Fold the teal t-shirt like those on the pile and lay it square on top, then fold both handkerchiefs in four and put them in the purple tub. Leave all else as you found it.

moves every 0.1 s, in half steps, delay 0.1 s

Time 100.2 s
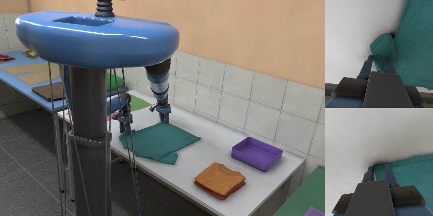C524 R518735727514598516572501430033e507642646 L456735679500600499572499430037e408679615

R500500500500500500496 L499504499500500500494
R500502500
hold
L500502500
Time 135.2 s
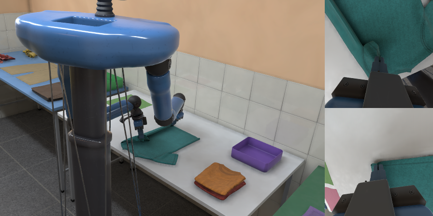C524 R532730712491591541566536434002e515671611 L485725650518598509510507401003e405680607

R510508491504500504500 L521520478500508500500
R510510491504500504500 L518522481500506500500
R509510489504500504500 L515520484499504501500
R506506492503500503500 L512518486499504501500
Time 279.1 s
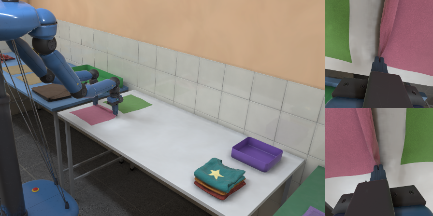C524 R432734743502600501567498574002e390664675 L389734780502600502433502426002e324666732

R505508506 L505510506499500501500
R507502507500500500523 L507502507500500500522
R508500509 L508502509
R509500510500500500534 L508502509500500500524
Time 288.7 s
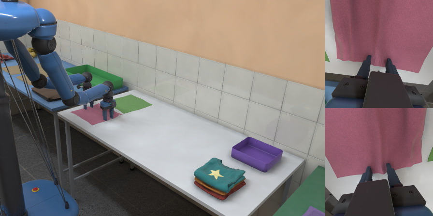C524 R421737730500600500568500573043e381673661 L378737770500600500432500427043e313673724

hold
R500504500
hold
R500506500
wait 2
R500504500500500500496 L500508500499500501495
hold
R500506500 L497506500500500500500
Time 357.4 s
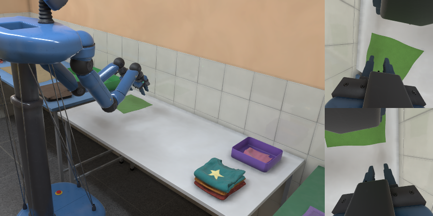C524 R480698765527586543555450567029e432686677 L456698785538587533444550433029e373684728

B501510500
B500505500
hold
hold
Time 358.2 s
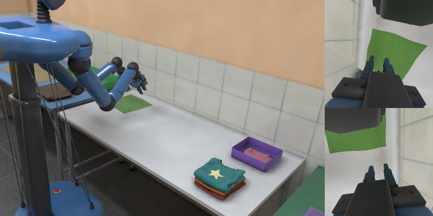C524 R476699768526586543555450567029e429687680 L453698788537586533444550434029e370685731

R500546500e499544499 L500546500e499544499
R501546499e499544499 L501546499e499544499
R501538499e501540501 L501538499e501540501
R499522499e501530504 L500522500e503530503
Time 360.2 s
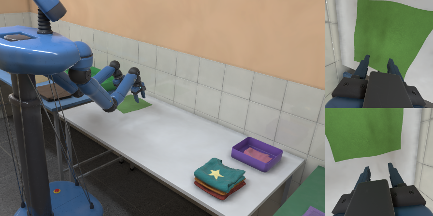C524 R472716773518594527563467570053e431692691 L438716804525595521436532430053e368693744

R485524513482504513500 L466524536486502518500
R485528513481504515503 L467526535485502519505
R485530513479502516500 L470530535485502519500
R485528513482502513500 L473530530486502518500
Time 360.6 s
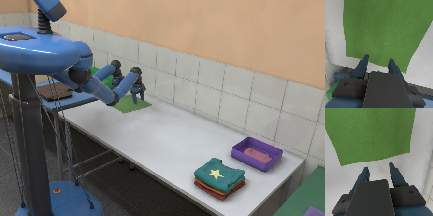C524 R469722776509599511568486572059e432683698 L429722813511599509432514428058e369686752

R488524511485502511500 L481524520489500515500
R491516505491502508500 L488514514494500508500
L494504505
L500500500500500500500
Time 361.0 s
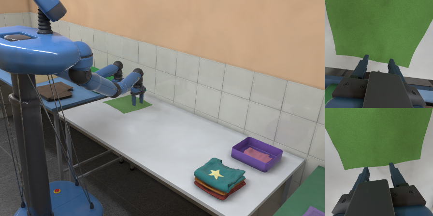C524 R466728778500600500570500572059e435674705 L425728818500600500430500428058e372678759

L501498499
hold
hold
R506508503 L505508509500502500500
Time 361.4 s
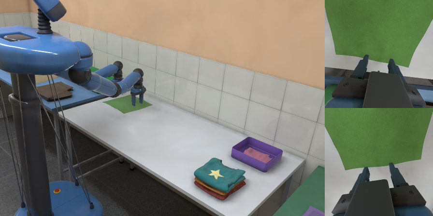C524 R466728778500600500570500572059e435674705 L424728818500600500430500428058e372677759

R511514506 L509514516
R512518508500502500500 L509518516500502500500
R508522506 L508522512
R504524502 L504524504500502500500
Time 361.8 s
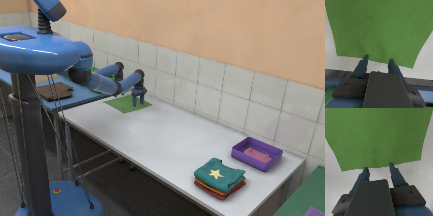C524 R468730779500600500570500571059e436671706 L426730821500600500429500429058e373673761

R503524497 L501524501
R501520499 L500520500
R500514500 L501514499
R500506500
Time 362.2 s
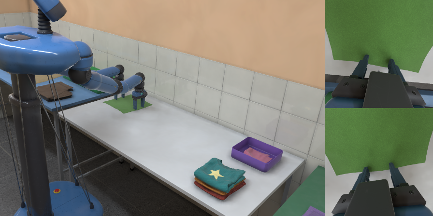C524 R469736779500600500571500571059e437669707 L427736822500600500429500430058e374671762

hold
hold
R500500500
R500502500 L499502499
R500504500 L500504500
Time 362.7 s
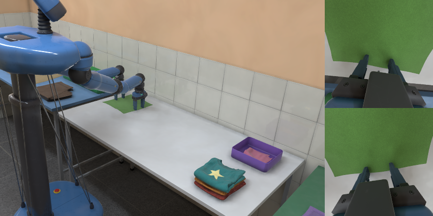C524 R469737780500600500570500571059e437669707 L427737822500600500429500430058e374671762

R499504499500502500500 L500506500
hold
R500506500
R500508500500500500496 L500506500500500500496
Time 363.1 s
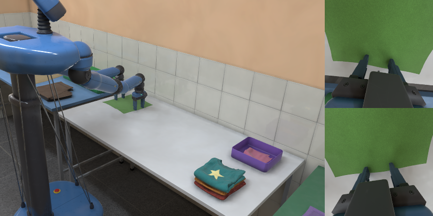C524 R469737779500600500571500570059e437669707 L427737822500600500429500430058e374671762

L499506501
R499508501499500499490 L499506501500500500490
L499508501
R498510504500500500495 L497508503500500500495
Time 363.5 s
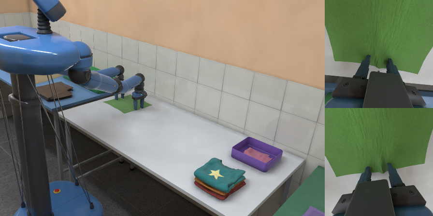C524 R469737779500600500571500570049e437668707 L427737822500600500429500430048e374671762

hold
R499508501500500500494 L498508504500500500495
R497508503 L498508504
R497508503500500500494 L496508504500500500494
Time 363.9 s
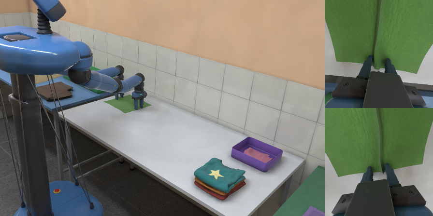C524 R468737780500600500571500570038e437668708 L426737822500600501429500430038e374671762

R497510503
R499510501500500500495 L497508503499500501494
R497510503 L497510503
R499510501500500500494 L497510506500500500495
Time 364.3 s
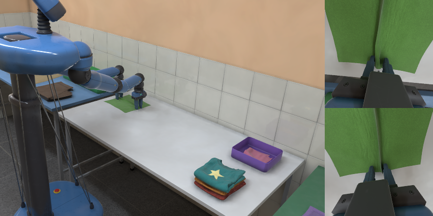C524 R468737780500600500571500570027e436667708 L426737823500600500429500430026e374670763

R497510503
R498510504500500500494 L496508504500500500494
hold
R499512501500500500495 L496510504499500501495
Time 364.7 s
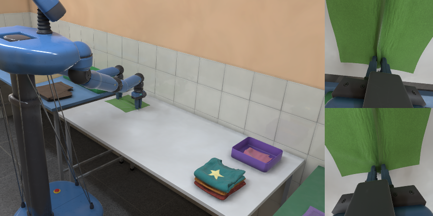C524 R467737781500600500571500570016e436667708 L426737823500600501429501430016e374671763

hold
R499510501497500500496 L496508504500500500496
hold
R497510503500500500495 L496510504
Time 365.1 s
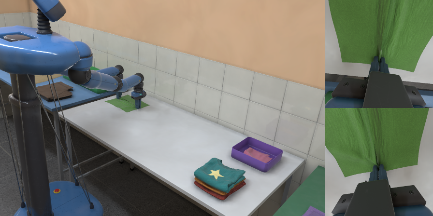C524 R467737781500600500571500570006e436665709 L425736823500600501429501430008e374670763

L496510504
R497510500 L496510504
hold
hold
hold
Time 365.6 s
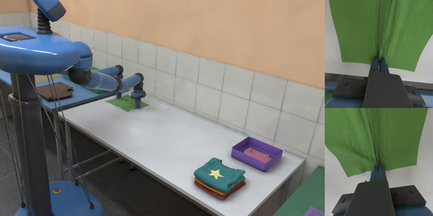C524 R467737782500600501571499570002e436666709 L425737824500600501429501430007e373670763

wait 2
R499506499 L497506500
R499498499e500482503 L497498500e500486500
R500482500e501464504 L499482501e500468503
R500462500e501458501 L499464501e500458503
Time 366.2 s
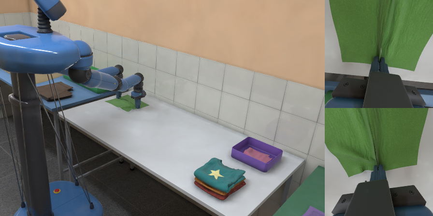C524 R467736782500600500571500570002e436665709 L425736824500600500429500430005e373670763

R499450499e499462499 L497450500500500500495e499458501
R497444497e499462499 L499442499e500458500
R499448499e499460499 L499448499e500458500
R500456500e500456500 L500456500e500458500
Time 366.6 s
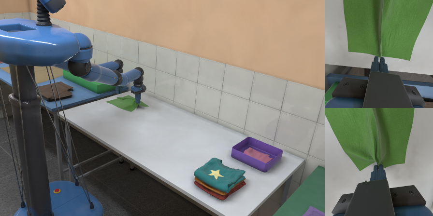C524 R467725782500600500571500570002e436656709 L425725824500600500429500430005e373661763

R500510500e501488504 L500510500e501492501
Re500530500 Le500528500
hold
hold
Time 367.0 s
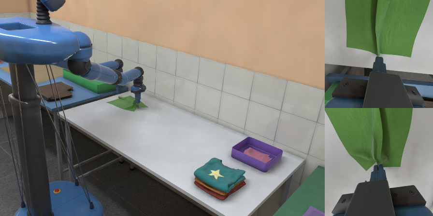C524 R467725782500600500571500570002e436654709 L425725824500600500429500430000e373659763

hold
hold
hold
hold
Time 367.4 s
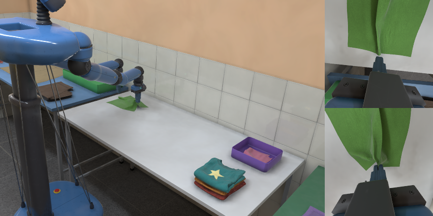C524 R467725782500600500571500570002e436655709 L425724824500600500429500430000e373659763

hold
L503496494500500500522
L508492488500500500533
L509492483
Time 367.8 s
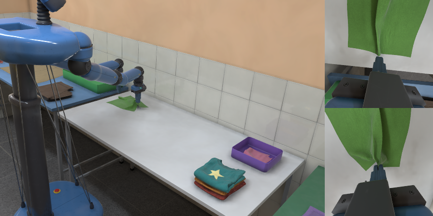C524 R467725782500600500571500570002e436655709 L425724823500600500429500430000e373660763

L509494483500500500537
L511496485
L509496486
L505498490
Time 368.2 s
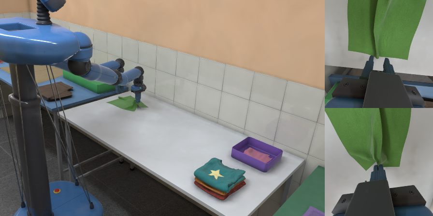C524 R467725782500600500571500570002e436655709 L427723820500600500429500430030e374662761

hold
hold
hold
R500498500 L500502500
Re499514499 L500510500e500510500
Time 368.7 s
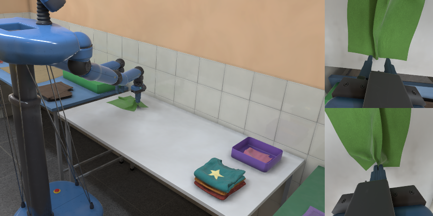C524 R467725782500600500571500570002e436655709 L428723819500600500429500430037e374662760

Re499528499 L500520500e500522500
Re497536497 L500526500e500530500
Re499534499 L500526500e500530500
Re500530500 L500526500e500528500
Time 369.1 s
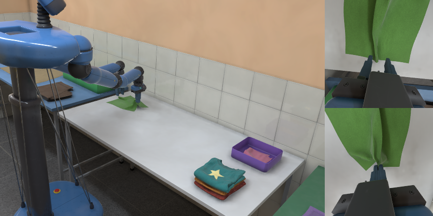C524 R467725782500600500571500570002e435660708 L428728819500600500429500430037e374666760

Re500522500 L500522500e500522500
R499500499 L500510500
R500500500 L499502499
hold
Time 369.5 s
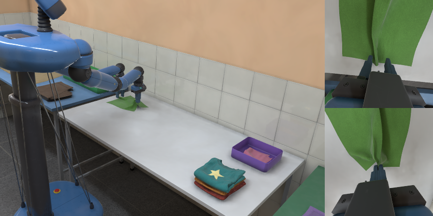C524 R467725782500600500571500570002e435665708 L428732819500600500429500430037e374671760

hold
hold
L501508501
L500514503
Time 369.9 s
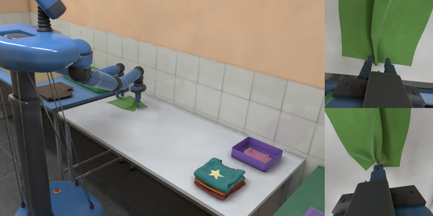C524 R467725782500600500571500570002e435665708 L428732819500600500429500430037e374671760

L500516503
L500516500500498500500
L500512500
L500508500
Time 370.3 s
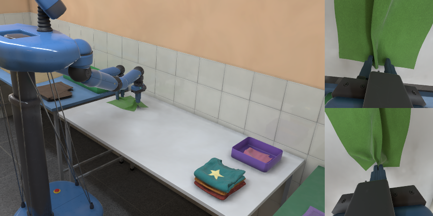C524 R467725782500600500571500570002e435665708 L428736820500600500429500429037e374670761

L500504500
hold
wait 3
L500502500
L500504500
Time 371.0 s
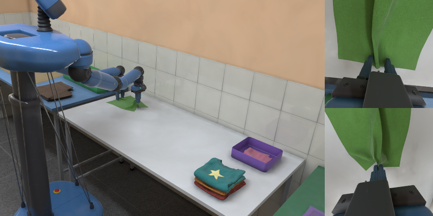C524 R467725782500600500571500570002e435665708 L428737820500600500429500429037e375669761

L499506499
L499506499500500500493
R500500500
L499506501500500500490
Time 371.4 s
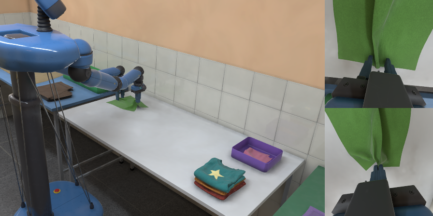C524 R467725782500600500571500570002e435665708 L428737820500600500429500429037e375669761

L497506503500500500490
L496506501500500500490
hold
L496506501500500500490
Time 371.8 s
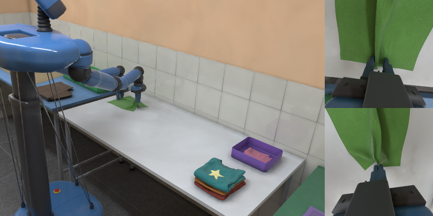C524 R467725782500600500571500570002e435665708 L428737820500600501429500429027e375669761

hold
L496506501
L497506503500500500491
L497504503499500501491
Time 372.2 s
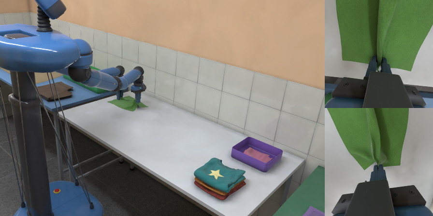C524 R467725782500600500571500570002e435665708 L428737820500600501429501429017e374670761

L497504503499500501495
hold
L497506500
hold
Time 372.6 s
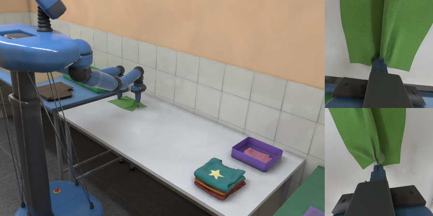C524 R467725782500600500571500570002e435665708 L427737821500600500429500429002e374668762

hold
hold
L497508500
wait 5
L497506500
hold
hold
R500498500
R500490500e500490500 L499496499e497496497
R500476500e500476500 L499482499e497482497
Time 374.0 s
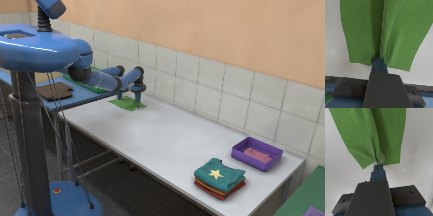C524 R467725782500600500571500570002e435665708 L427737821500600500429500429002e374668762

R500460500e500464500 L500464500e499468499
R499450499e500462500 L499450499e499464499
R499450499e500460500 L499450499e499464499
R499458499e500462500 L499458499e499464499
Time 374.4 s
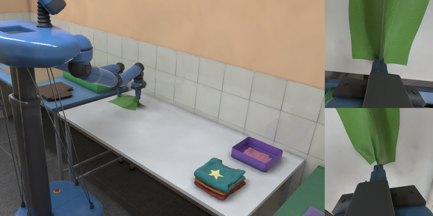C524 R467718782500600500571500570002e435659708 L427731821500600500429500429002e374663761

R500466500e500462500 L500464500e500462500
R500466500e500462500 L499466501e500462500
R500462500e500462500 L500462500e500462500
R499462499e500462500 L500460500e499462499
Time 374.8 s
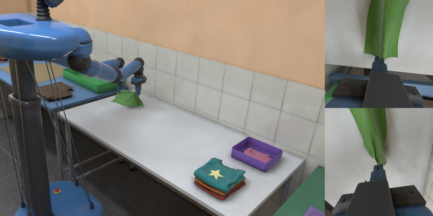C524 R467708782500600500571500570002e435650708 L427721821500600500429500429002e374654761

R499462499e500462500 L500462500e500462500
R499462499e500462500 L500462500e499464499
R500464500e500462500 L500464500e499464499
R500464500e500462500 L500466500e499464499
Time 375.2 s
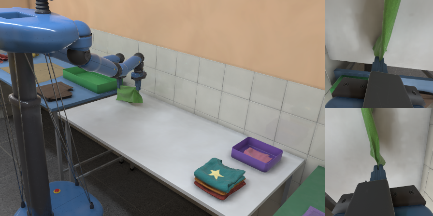C524 R467700782500600500571500570002e435642708 L427712821500600500429500429002e374646761

R501468499e500464500 L500468500e500464500
R501478499e500464500 L499478499e500462500
R499490499 L499490499e499478499
hold
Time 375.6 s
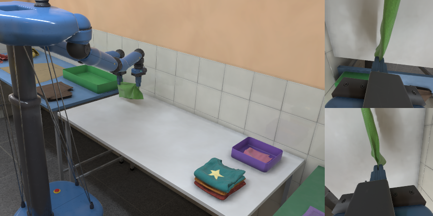C524 R467693782500600500571500570002e435634708 L427706821500600500429500429002e374638761

hold
R501498501
hold
hold
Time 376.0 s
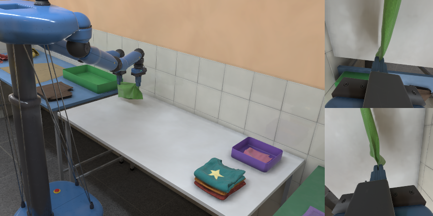C524 R467693782500600500571500570002e435633708 L427706821500600500429500429002e374637761

hold
hold
hold
hold
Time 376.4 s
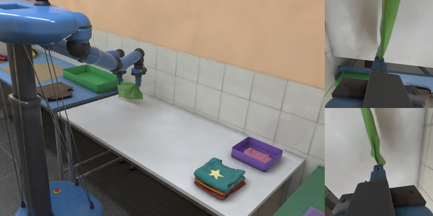C524 R467693782500600500571500570002e435633708 L427705821500600500429500429002e374637762

hold
hold
hold
hold
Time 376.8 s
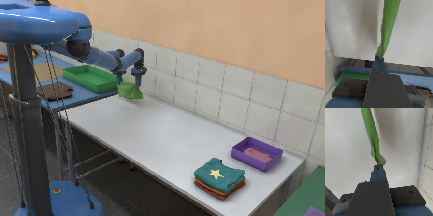C524 R467693782500600500571500570002e435633708 L427706821500600500429500429002e374637761

hold
hold
hold
hold
R502502487501502499500 L505500493503504497500
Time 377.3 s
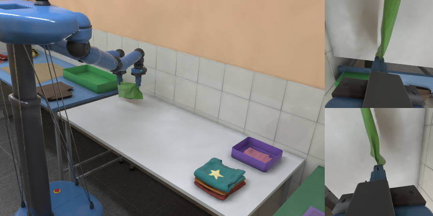C524 R467693782500600500571500570002e435633708 L427705821500600500429500429002e374637761

R504506475503506497500 L511500488503508494500
R505512461505510493500 L515498478505510493500
R507514451506512492500 L521496473506512492500
R509516444506514492500 L524500470506514492500
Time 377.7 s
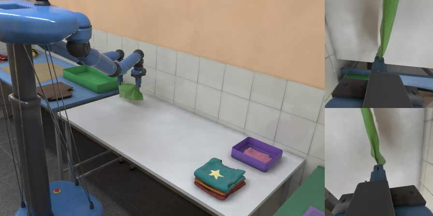C524 R467694778502600502573497568002e434643702 L429706819502600502427503432002e373642758

R509516444506514492500 L526498469506514492500
R508514447506512492500 L526498469508512490500
R508512447506512492500 L527500467508512490500
R510510445503514492500 L529500466506514492500
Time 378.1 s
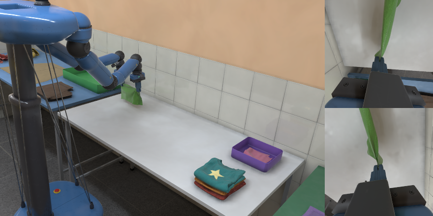C524 R469698765510599507580488559002e430658690 L435705811510599507420512441002e372650751

R510508442503516492500 L530500465506516492500
R510504442505516493500 L532500463505516493500
R510504442503516494500 L530500462503516494500
R512504441500516494500 L533498462502516496500
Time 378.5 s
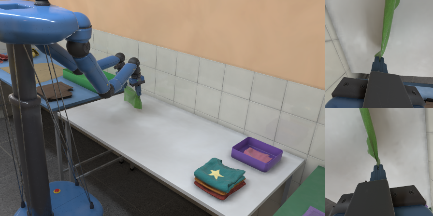C524 R471700754516598510584482550002e427667679 L441706804516598509415519450002e371654746

R512504441500516494500 L535500461502516496500
R510502442500516494500 L535500461503516494500
R510502442500516494500 L535500461503516494500
R512502441499516496500 L536498459502514496500
